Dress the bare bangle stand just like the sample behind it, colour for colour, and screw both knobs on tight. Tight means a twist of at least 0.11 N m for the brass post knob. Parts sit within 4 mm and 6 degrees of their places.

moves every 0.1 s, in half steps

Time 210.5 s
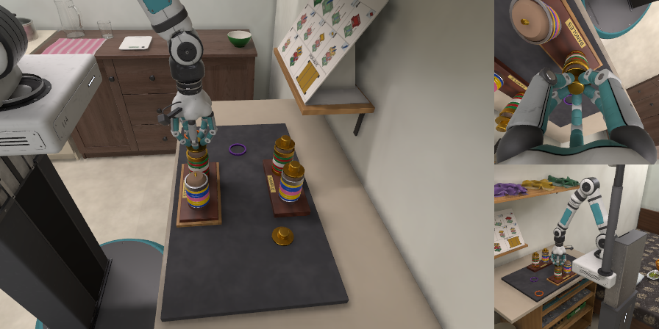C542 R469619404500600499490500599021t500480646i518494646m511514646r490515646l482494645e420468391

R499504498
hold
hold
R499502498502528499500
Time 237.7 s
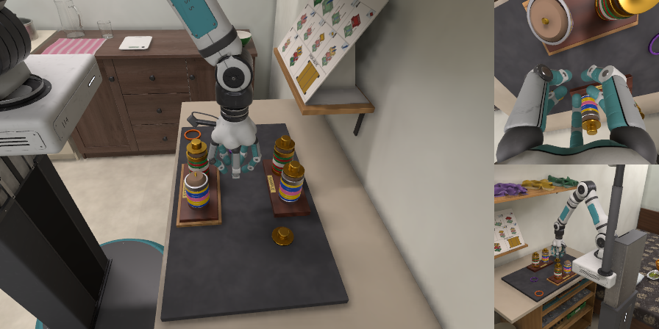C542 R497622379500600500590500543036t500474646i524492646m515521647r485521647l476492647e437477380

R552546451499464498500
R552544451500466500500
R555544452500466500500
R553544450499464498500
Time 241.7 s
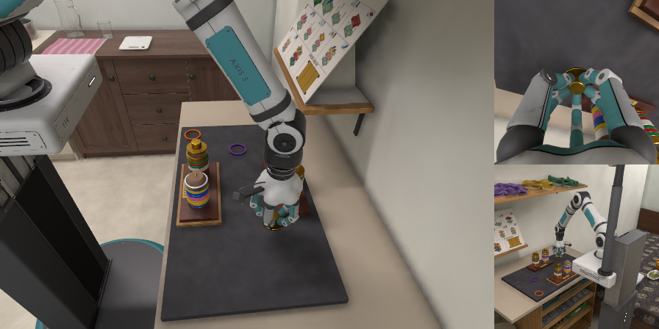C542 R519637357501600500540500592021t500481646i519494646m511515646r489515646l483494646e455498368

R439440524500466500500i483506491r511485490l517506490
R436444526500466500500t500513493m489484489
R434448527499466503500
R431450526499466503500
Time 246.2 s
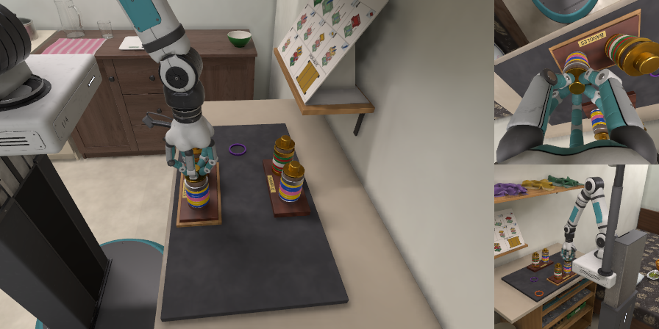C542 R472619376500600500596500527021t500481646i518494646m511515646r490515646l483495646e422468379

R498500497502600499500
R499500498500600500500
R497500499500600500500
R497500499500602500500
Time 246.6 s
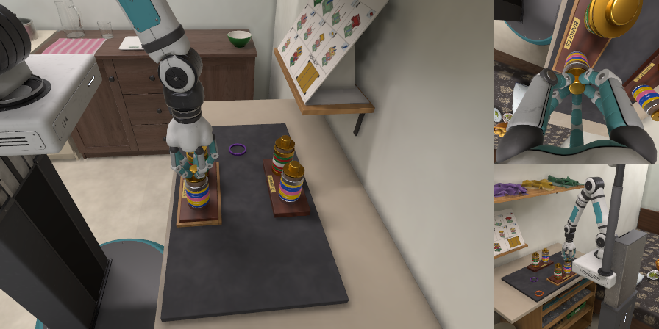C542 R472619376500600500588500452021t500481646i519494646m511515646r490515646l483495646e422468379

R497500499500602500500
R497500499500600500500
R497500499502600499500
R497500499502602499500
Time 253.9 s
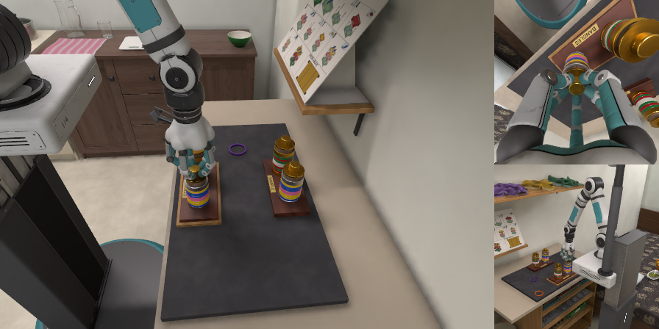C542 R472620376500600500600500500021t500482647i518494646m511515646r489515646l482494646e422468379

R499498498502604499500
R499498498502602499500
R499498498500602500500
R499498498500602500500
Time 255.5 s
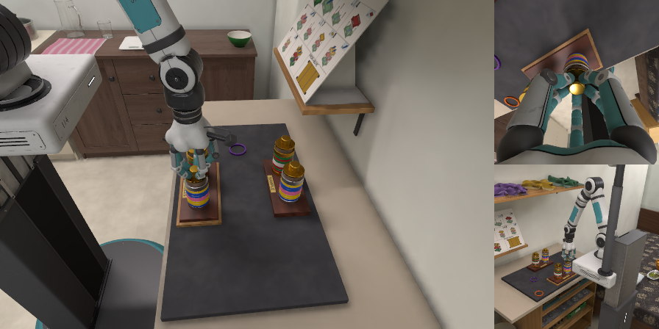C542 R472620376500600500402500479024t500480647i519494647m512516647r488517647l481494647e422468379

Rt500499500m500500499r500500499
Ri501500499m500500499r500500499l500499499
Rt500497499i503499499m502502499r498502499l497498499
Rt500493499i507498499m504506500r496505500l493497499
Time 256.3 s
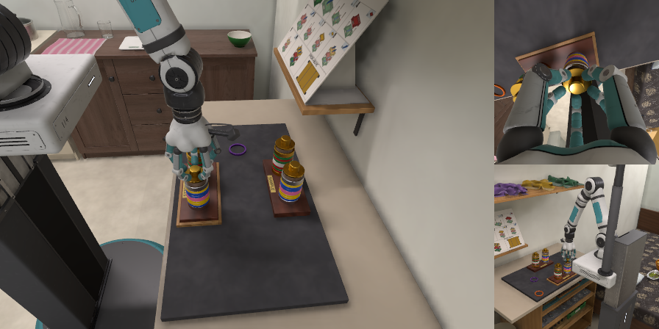C542 R472620376500600500414500449039t500472646i526492647m516522647r484522647l474492647e422468379

R499498498500404500500
R499500498500398500500t500501501l501500500
R497500499500396500500
R497498499500398500500
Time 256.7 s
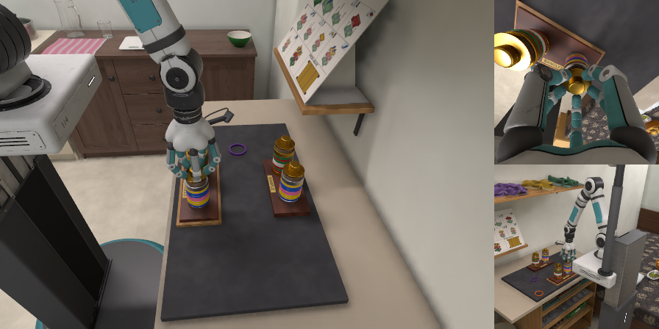C542 R472620376500600500474500403038t500473647i526492647m516522647r484522647l474492647e422468379

R499498498500398500500
R499498498500396500500
R499498498500396500500
R497498499500398500500
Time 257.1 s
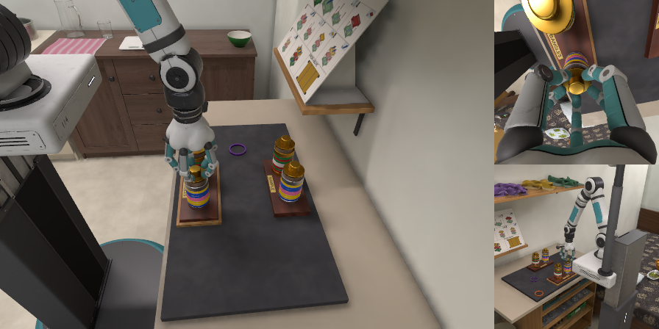C542 R472620376500600500550500414038t500473647i526492647m516522647r484522647l474492647e422468379

R497500499500398500500
R498500497500398500500
R498498497500398500500
R499498498500398500500
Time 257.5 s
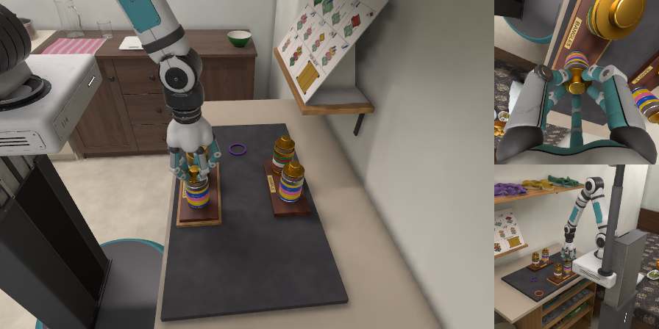C542 R472620376500600500597500474038t500473647i526492647m516522647r484522647l474492647e422468379

R497498499500396500500
R497498499500396500500
R499498498500398500500
R499498498500398500500
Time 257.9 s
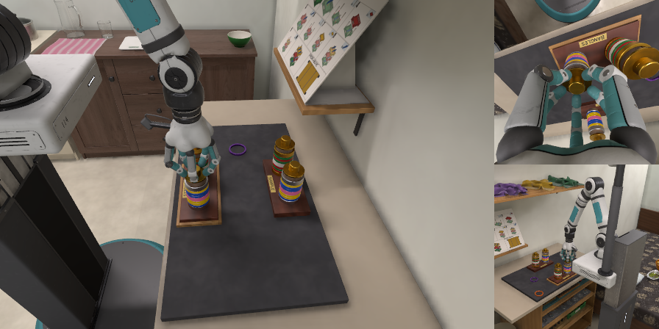C542 R472620376500600500586500550038t500473647i526492647m516522647r484522647l474492647e422468379

R499500498498398501500
R499500498498398501500
R497498499500396500500
R497498499500396500500
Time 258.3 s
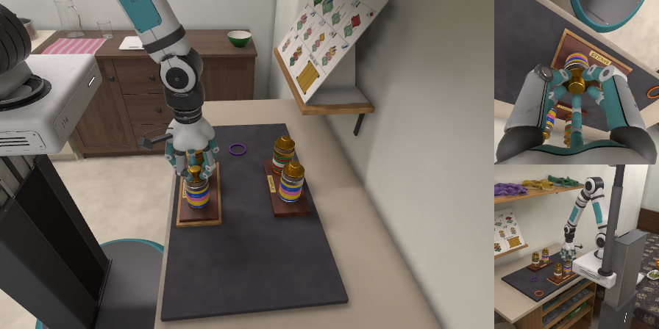C542 R472620376500600500525500597038t500473647i526492647m516522647r484522647l474492647e422468379

R499498498500398500500
R499498498500398500500
R497498499500398500500t500503500i497501500m498498500r502498500l503501500
R497500499500398500500t500504498i495501498m497496498r503495498l505502498
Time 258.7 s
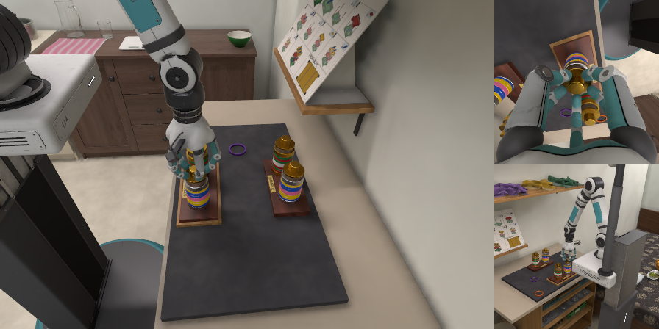C542 R472620377500600500449500586036t500475647i525492647m516521647r485521647l476492647e422468379

R499500498500398500500t500502500i499500500m499499500r501499500l501501500
R499498498500396500500i499500500m499499500r501499500l501500500
R498498497500406500500t500502501i499501501m499499501r501499501l502500501
R496498498500432500500t500505500i496501500m497496500r503496500l504501500
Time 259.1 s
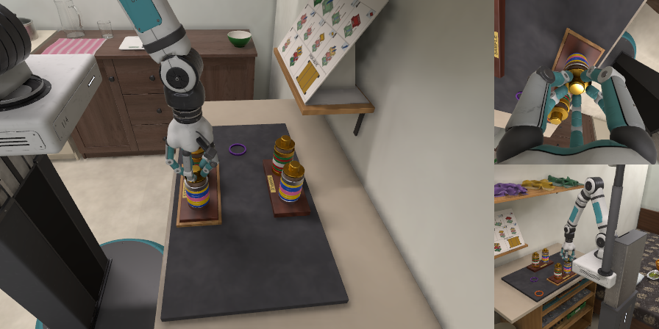C542 R472620376500600500405500531031t500477647i523493647m514519647r486519647l478493647e422468379

R497498499500460500500t500506500i495502500m497496500r503495500l505502500
R499498498500482500500t500506500i495502500m497496500r504495500l505502500
Rt500500499i495502500m497496500r502497500l505502500
Rt500503499i498501499m498498499r503497498l503501499
R497500499t500508496i492502495m494492495r507491494l510503494
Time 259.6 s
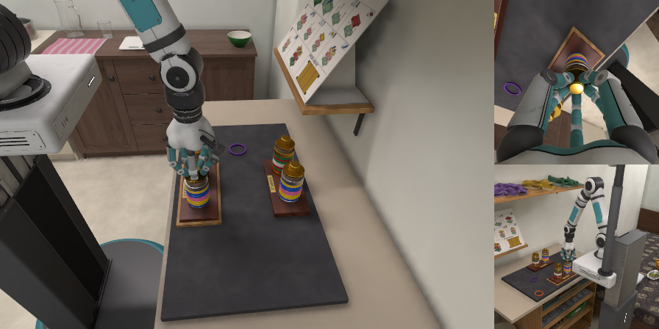C542 R472619376500600500402500519024t500480647i519494647m512516648r488516648l481494648e422468379

R497500499502512499500t500513494i485504491m491487491r511486490l516506490
R499500498502536499500t500515492i482505489m489484489r512483488l519507488
R499500498500562500500t500511494i487504493m491489492r508487492l513504492
R497498499500586500500t500510495i489504494m491490493r507488493l512503493
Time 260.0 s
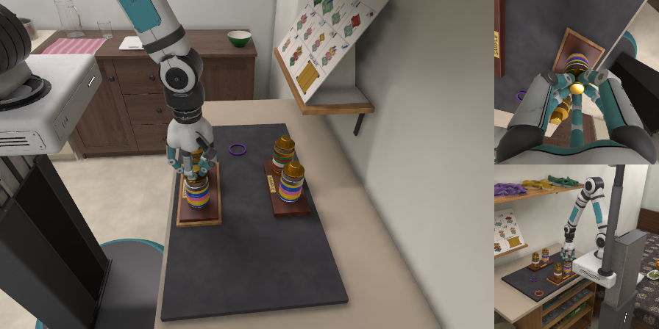C542 R472620376500600500410500544021t500482647i518494646m512515647r490516647l482495646e422468379

R496498498500598500500i488505493r507487492l513503493
R496498498500602500500t500512494i486506492m490488491r508486491l515504492
R497498499500602500500t500513493i484506491m489486490r510484490l517504490
R497498499500602500500i484506490r510483489
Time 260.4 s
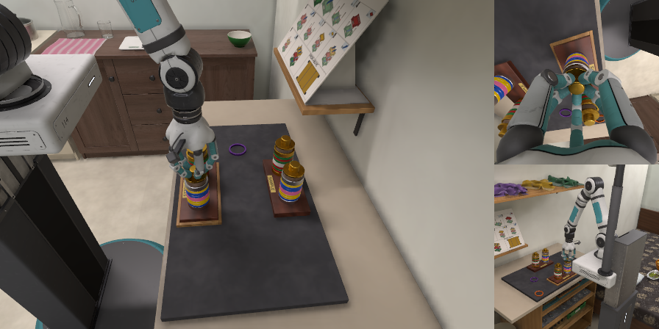C542 R472620376500600500465500594021t500482647i518494646m511515646r489515647l482494646e422468379

R499498498500604500500t500514493l518505490
R499498498500604500500m489486490
R499498498502602499500
R499498498502602499500
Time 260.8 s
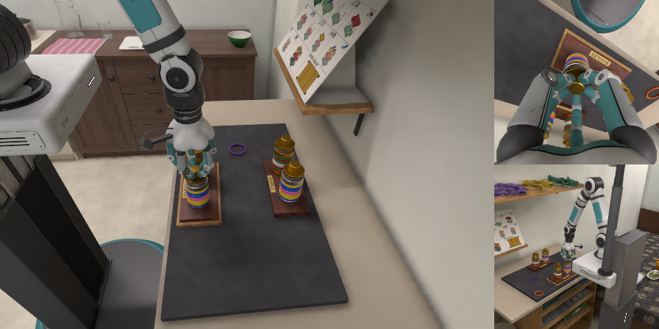C542 R472620376500600500542500591021t500482647i518494646m511515646r489515647l482494646e422468379

R499498498500604500500
R499498498500604500500
R499498498500602500500
R499498498500602500500
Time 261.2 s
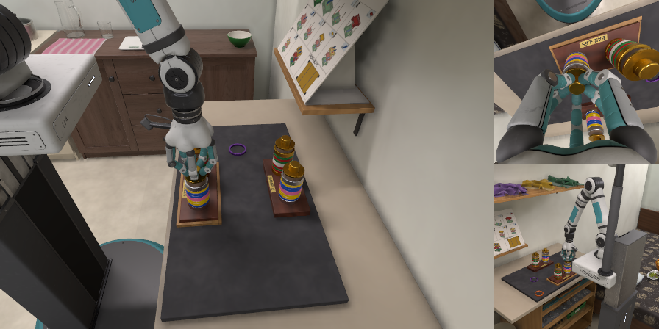C542 R472620376500600500594500534021t500482647i518494646m511515646r489515647l482494646e422468379

R499498498500604500500
R499498498502604499500
R499498498501602497500
R499498498499602498500
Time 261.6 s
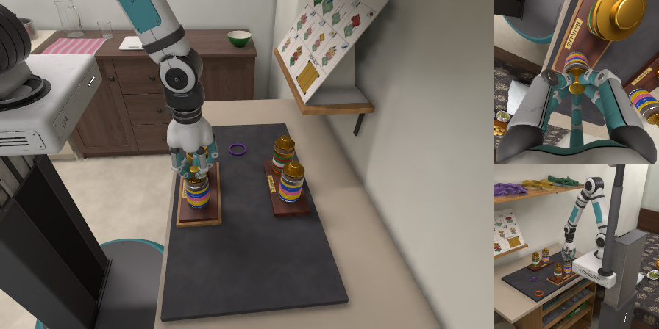C542 R472620376500600500590500457021t500482647i518494646m511515646r489515647l482494646e422468379

R499498498500602500500
R499498498502604499500
R499498498502604499500
R499498498500602500500
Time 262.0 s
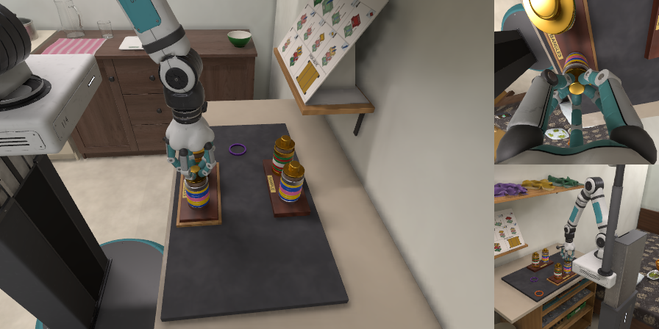C542 R472620376500600500533500406021t500482647i518494646m511515646r489515647l482494646e422468379

R499498498500602500500
R499498498500604500500
R498498497500604500500
R498498497499602498500
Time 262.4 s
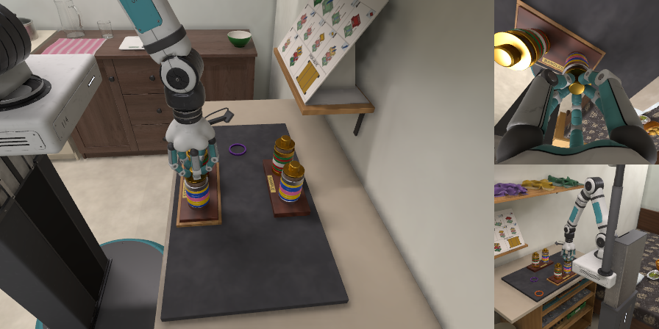C542 R472620376499600500457500410021t500482647i518494646m511515646r489515647l482494646e423468379

R499498498499602498500
R499498498500602500500
R498498497500592500500t500508496i490504495m493491494r506490494l511502494
R496498498499568498500t500501499i498501499m499498499r501498499l502500499
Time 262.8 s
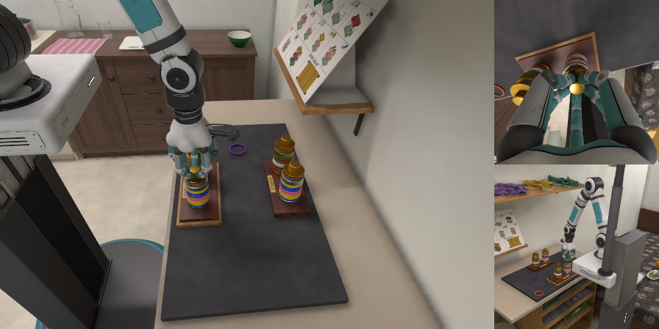C542 R472620376500600500407500464021t500482647i518494646m511515646r489515647l482494647e423468379

R497498499499542498500t500499500i501500500m501500500r500501500l499500500
R499498498500518500500m500501500
Rt500499500m500501500r499500500l499500500
Ri501500500r499500500
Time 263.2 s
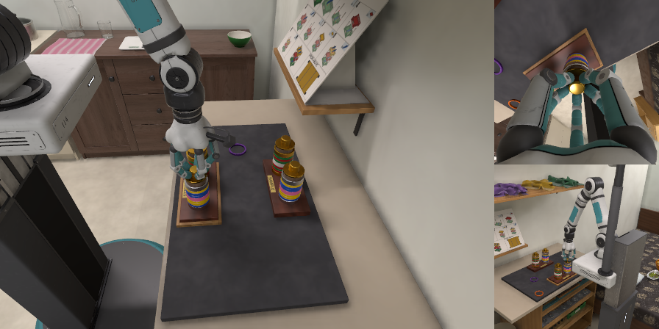C542 R472620376500600500402500482026t500480647i519494646m513517647r488517647l480494647e422468379

Rt500496499i504499499m502503499r497503499l497498499
Rt500493499i508497500m504506499r495506499l493497499
R497498499500484500500i506498500r496505499l494498500
R496498498500456500500m502503500r498503500l496499500
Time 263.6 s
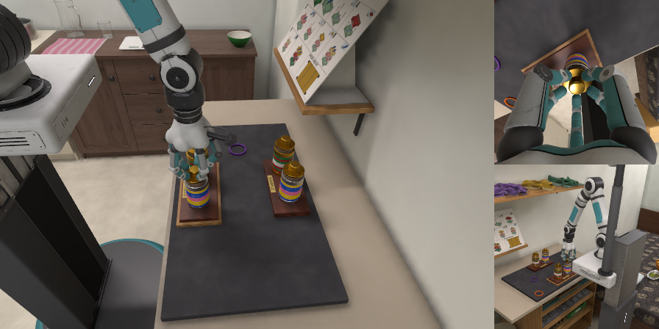C542 R472620376500600499404500473038t500473646i525492646m516522646r484522646l475492646e422468379

R496498498500430500500
R499498498500410500500
R499498498500400500500
R499500498500398500500
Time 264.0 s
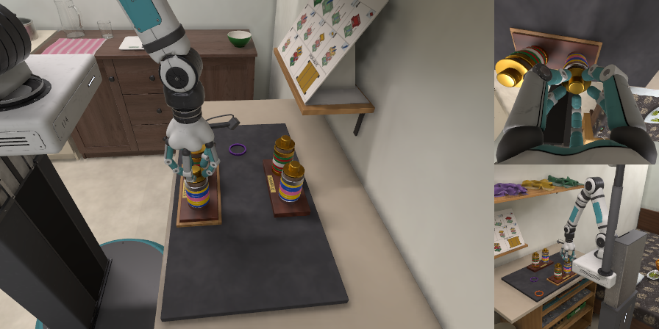C542 R472620376500600499444500417039t500472646i526492646m516522646r484522646l474492646e422468379

R497500499500398500500
R497498499500396500500
R499498498500396500500
R499498498501398502500
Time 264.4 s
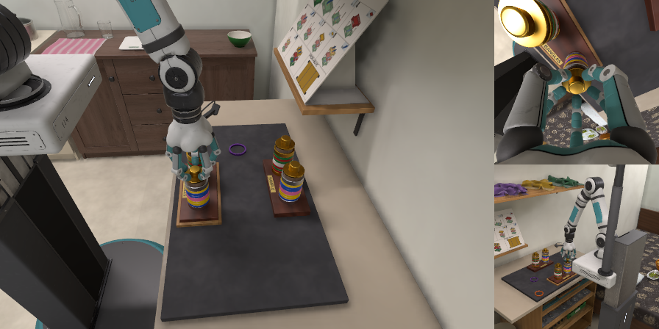C542 R472620376500600500519500402039t500472646i526492646m516522646r484522646l474492646e422468379

R499498498501398502500
R499498498500396500500
R497500499500396500500
R497500499500398500500
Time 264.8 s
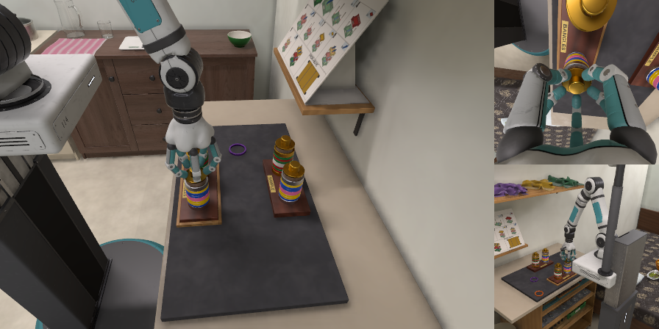C542 R472620376500600500583500445039t500472646i526492646m516522646r484522646l474492646e422468379

R499498498500398500500t500501500i499500500r501499500l501500500
R498498497500398500500
R496498498500398500500t500503499i495502498m497496498r503495498l505501498
R497498499500396500500t500502500i499501500m499499500r501498500l501500500
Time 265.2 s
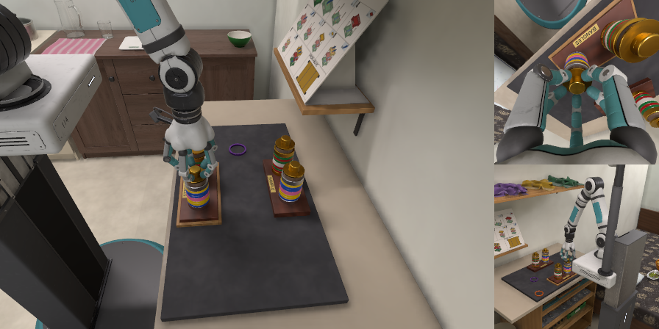C542 R472620376500600500598500519034t500474646i524492645m515520645r486520646l476492645e422468379

R500498500500398500500t500501500r501499500l501500500
R499498498500420500500t500499501i502499501m501502501r499501501l498500501
R499500498500446500500t500502501i498500501m499499501r501498501l502501501
R497500499500470500500t500504501i497501501m498497501r502497501l503501501
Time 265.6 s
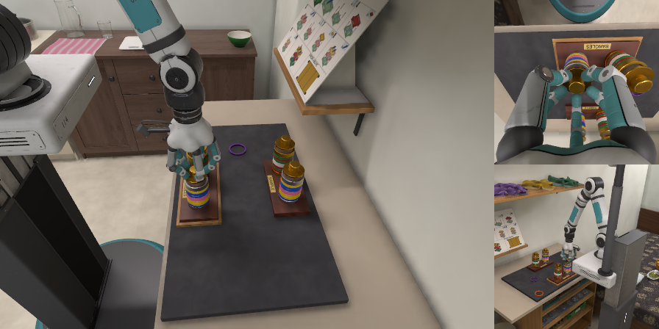C542 R472620376500600500574500567033t500475647i524492646m515521646r486519647l476492647e422468379

R497498499t500505500i496501500r503496500l504501500
Rt500506500i495502500m497496500r504495500l505502500
Rt500506500i495502500m497496500r504495500l505502500
R499498498500502500500t500503500i495502500m497496500r501499500l505502500
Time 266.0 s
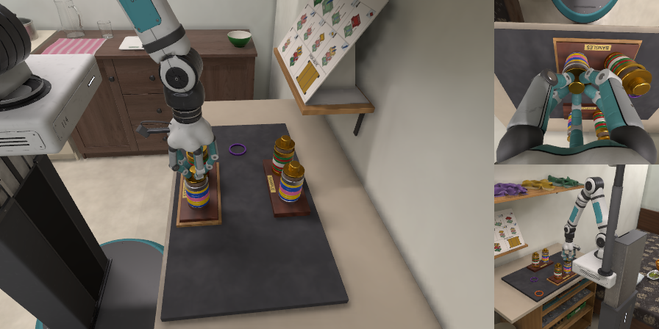C542 R472619376500600500573500568024t500481648i519494647m512517647r488516648l481494647e422468379

R499500498500524500500t500500499i497501500m497495500l501500500
R499500498500550500500t500506497i494502497m496495497r505492496l506502497
R499500498500572500500t500511495i487504493m492490493r509486492l513504493
R499500498500586500500t500514493i484506490m490487490r511484490l517505490
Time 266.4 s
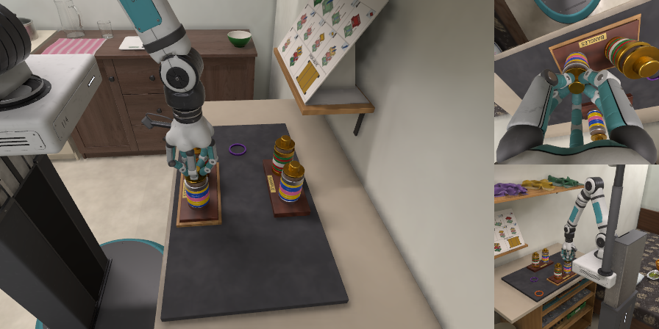C542 R472619376500600500595500532021t500481647i518494647m511515647r489515647l482495647e422468379

R499500498501592497500t500514492i483506489m489486489r511483488l518505489
R499500498501592497500t500515492i482506489r512483488l518505489
R499498498500592500500
R499498498500594500500t500514493m489486490r511483489
